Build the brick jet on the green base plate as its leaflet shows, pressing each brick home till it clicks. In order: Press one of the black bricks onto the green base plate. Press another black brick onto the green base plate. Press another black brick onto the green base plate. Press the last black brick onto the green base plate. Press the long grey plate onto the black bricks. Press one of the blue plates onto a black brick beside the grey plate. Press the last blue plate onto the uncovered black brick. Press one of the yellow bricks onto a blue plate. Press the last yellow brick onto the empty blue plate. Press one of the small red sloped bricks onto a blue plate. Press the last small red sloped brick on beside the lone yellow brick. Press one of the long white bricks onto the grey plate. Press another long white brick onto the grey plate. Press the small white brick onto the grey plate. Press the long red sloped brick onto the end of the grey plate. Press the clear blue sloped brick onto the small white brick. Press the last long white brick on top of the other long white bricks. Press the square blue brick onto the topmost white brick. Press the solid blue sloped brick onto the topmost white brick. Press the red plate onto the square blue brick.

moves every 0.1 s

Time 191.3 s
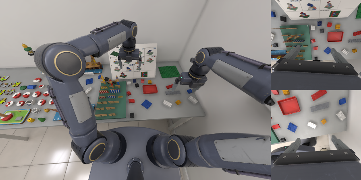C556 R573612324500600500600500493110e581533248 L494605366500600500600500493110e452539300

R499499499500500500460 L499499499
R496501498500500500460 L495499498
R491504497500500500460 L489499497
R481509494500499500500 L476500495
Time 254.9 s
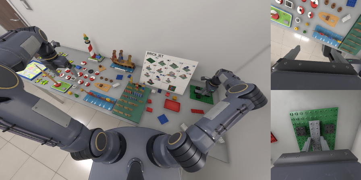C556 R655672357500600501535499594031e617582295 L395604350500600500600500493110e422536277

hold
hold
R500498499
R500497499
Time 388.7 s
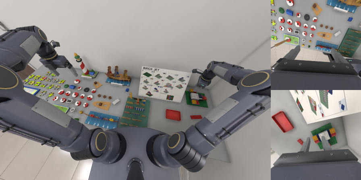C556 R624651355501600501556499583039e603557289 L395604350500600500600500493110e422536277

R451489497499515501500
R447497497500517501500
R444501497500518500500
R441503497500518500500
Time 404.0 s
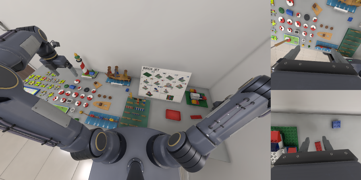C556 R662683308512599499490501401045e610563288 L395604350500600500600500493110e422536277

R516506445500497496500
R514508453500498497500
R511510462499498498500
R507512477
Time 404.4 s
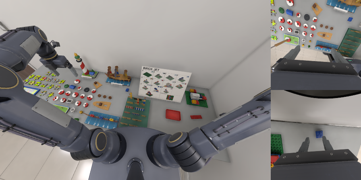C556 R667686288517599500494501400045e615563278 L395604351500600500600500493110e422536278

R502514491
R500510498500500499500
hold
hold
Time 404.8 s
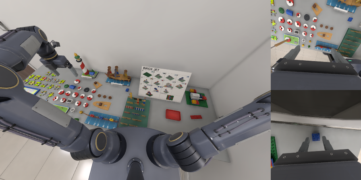C556 R668690286517598499494500400045e617566278 L395604351500600500600500493110e422536278

hold
hold
R500503500
R500507500
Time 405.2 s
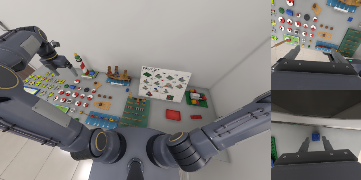C556 R668691286517598499494500400045e617566278 L395604351500600500600500493110e422536278

R499512499
R499515499
R499513500
R499509500500501500460
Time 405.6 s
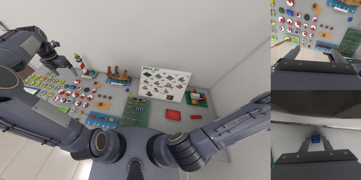C556 R668697286517598499494500400045e620570279 L395604351500600500600500493110e422536278

R500503500500501500460
R500501499500500500460
R500500499
hold
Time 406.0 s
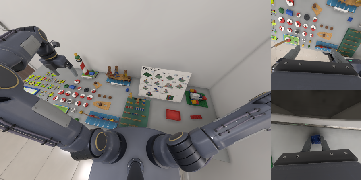C556 R668698286517598499494500400031e620572279 L395604351500600500600500493110e422536278

R500499499501500500469
R499499499
R499499499500500500500
hold
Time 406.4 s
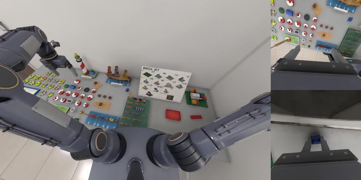C556 R668698286517598499494500400030e620571279 L395604351500600500600500493110e422536278

hold
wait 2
R499493500
R499486503500498500500
R495484513500492500500
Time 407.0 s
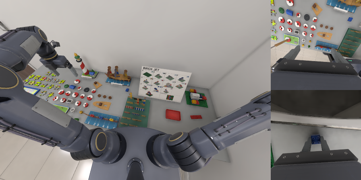C556 R668695287517599499495500400030e619569279 L395604351500600500600500493110e422536278

R491486523500487500500
R488488531500483500500
R488488535500481500500
R487488536500479500500
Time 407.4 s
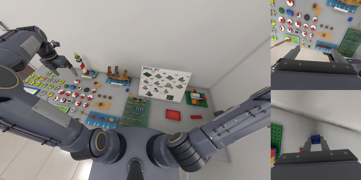C556 R664690299517599503518500402030e615566281 L395604351500600500600500493110e422536278

R488488536500479500500
R487488536501480500500
R487488536501480500500
R487489535500480500500
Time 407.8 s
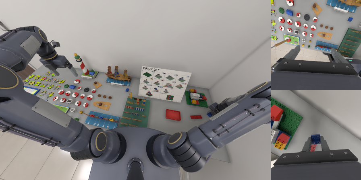C556 R659685314515598508546500411030e612563284 L395604351500600500600500493110e422536277

R487489535500480500500
R486489536500479500500
R487489535501480500500
R486488536501480500500
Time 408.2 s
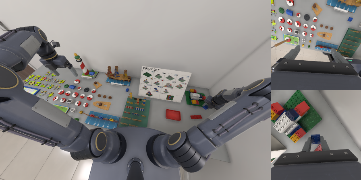C556 R654681329512598512570500428030e611563286 L395604350500600500600500493110e422536277

R487488535500480499500
R486488536500479499500e500505506
R486489535500480500500e502507506
R487490535500480500500
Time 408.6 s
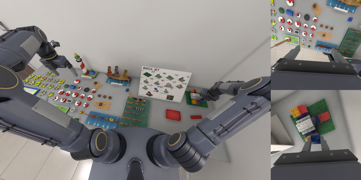C556 R648676344509598515588500452030e610565289 L395604350500600500600500493110e422536277

R487491535501480500500
R488493531501482500500
R489496526501485500500
R493504515500491500500
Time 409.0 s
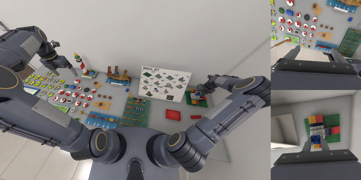C556 R644674358504598518597500476030e610569293 L395604350500600500600500493110e422536277

R497510505
R500508500
hold
R500499499
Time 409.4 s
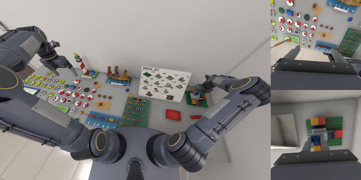C556 R643677359504598518598500479030e611571295 L395604350500600500600500493110e422536277

hold
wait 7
R500502499
R499505500
R499506500
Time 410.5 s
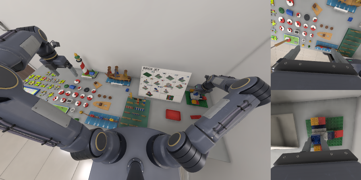C556 R643678360504598517598500479030e611572295 L395604350500600500600500493110e422536277

R500504500
R500503499
R500503499
R499505498
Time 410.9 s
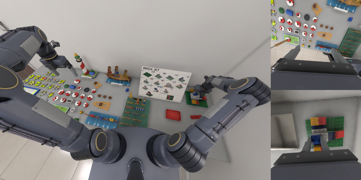C556 R643679360504598518598500479030e611573296 L395604350500600500600500493110e422536277

R499509498
R499511498
R498511497
hold
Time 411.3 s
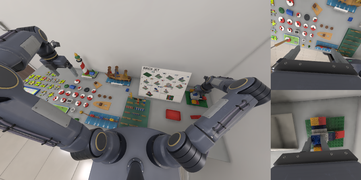C556 R644680360504598518598500479030e612573296 L395604351500600500600500493110e422536278

hold
R499505498
R499500498499500501510
R499499499498500501509
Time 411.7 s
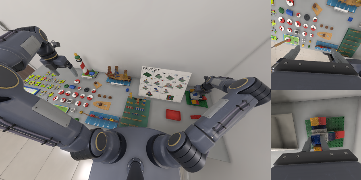C556 R643680360504598518598500479030e612573296 L395604351500600500600500493110e422536278

hold
hold
hold
hold
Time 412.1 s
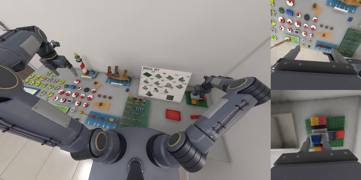C556 R643680360504599517598500479039e611573296 L395604350500600500600500493110e422536277

R500498499
R500493499
R499485499
R494472500500498500500
